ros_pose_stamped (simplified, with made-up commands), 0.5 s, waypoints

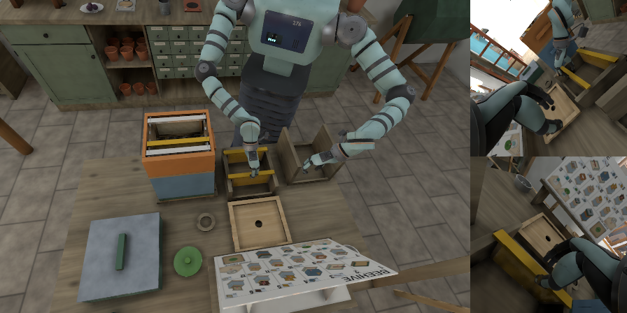R 496 48 128, 0 0 -100, 87 49 0, 26, tips 13 20 104, 18 58 105, 3 59 105. L 488 261 265, 0 0 -100, -49 87 0, 31, tips 12 -18 104, 18 -61 105, 4 -61 105. Base. Camera 1032 82 985, -56 -12 -82, -33 94 8
right_pose: {position: {x: 0.4955, y: 0.0479, z: 0.1284}, orientation: {x: -0.506, y: -0.862, z: 0.001, w: 0.001}}
right_gripper: {position: 0.0264}
right_thumb: {thumb_x: 0.0127, thumb_y: 0.0196, thumb_z: 0.1044}
right_index: {index_x: 0.0181, index_y: 0.0584, index_z: 0.1054}
right_middle: {middle_x: 0.0031, middle_y: 0.0588, middle_z: 0.1049}
left_pose: {position: {x: 0.4885, y: 0.2606, z: 0.2646}, orientation: {x: 0.252, y: -0.968, z: 0.001, w: 0.001}}
left_gripper: {position: 0.0308}
left_thumb: {thumb_x: 0.0121, thumb_y: -0.0175, thumb_z: 0.1041}
left_index: {index_x: 0.0180, index_y: -0.0610, index_z: 0.1055}
left_middle: {middle_x: 0.0037, middle_y: -0.0608, middle_z: 0.1053}
base: {forward: 0.0000, left: 0.0000, turn_left: 0.000}

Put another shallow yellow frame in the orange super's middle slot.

right_pose: {position: {x: 0.4959, y: 0.0477, z: 0.1045}, orientation: {x: -0.506, y: -0.862, z: 0.001, w: 0.001}}
right_gripper: {position: 0.0261}
right_thumb: {thumb_x: 0.0128, thumb_y: 0.0188, thumb_z: 0.1044}
right_middle: {middle_x: 0.0032, middle_y: 0.0593, middle_z: 0.1048}
left_pose: {position: {x: 0.4885, y: 0.2607, z: 0.2645}, orientation: {x: 0.252, y: -0.968, z: 0.001, w: 0.001}}
left_thumb: {thumb_x: 0.0123, thumb_y: -0.0168, thumb_z: 0.1041}
left_index: {index_x: 0.0180, index_y: -0.0609, index_z: 0.1055}
